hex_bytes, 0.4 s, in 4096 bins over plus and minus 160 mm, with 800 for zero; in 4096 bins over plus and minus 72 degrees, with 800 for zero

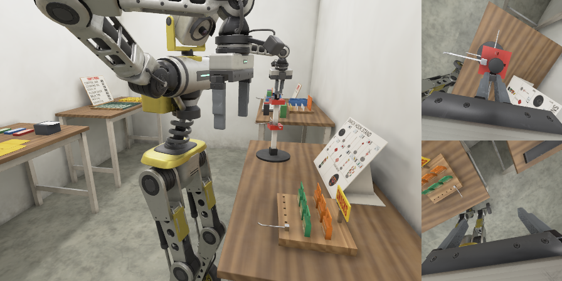R 43 111 500, 0 100 0, -46 0 -89, 110. L 365 172 1364, 0 99 17, 100 0 1, 13. Base. Camera 1277, 0 31 95, 100 1 0

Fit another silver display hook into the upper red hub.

8008008008008008000007E28228497F680A7FEFFF800800800
